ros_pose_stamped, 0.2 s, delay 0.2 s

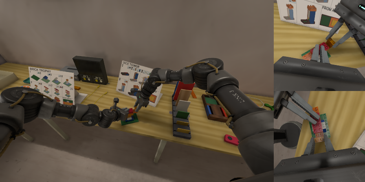R 597 -94 106, -3 43 -90, 100 7 0, 30. L 589 -26 114, 63 -53 -57, -65 -76 0, 6. Base. Camera 129 -14 699, 73 -13 -67, -18 -98 0
right_pose: {position: {x: 0.5965, y: -0.0935, z: 0.1061}, orientation: {x: -0.665, y: -0.714, z: -0.150, w: 0.160}}
right_gripper: {position: 0.0301}
left_pose: {position: {x: 0.5892, y: -0.0262, z: 0.1135}, orientation: {x: 0.832, y: -0.307, z: 0.434, w: 0.158}}
left_gripper: {position: 0.0062}
base: {forward: 0.0000, left: 0.0000, turn_left: 0.000}

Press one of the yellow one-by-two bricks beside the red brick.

right_pose: {position: {x: 0.5996, y: -0.0941, z: 0.1039}, orientation: {x: -0.665, y: -0.714, z: -0.149, w: 0.161}}
right_gripper: {position: 0.0000}
left_pose: {position: {x: 0.5880, y: -0.0251, z: 0.1020}, orientation: {x: 0.837, y: -0.312, z: 0.423, w: 0.153}}
left_gripper: {position: 0.0081}
base: {forward: -0.0001, left: 0.0000, turn_left: 0.000}
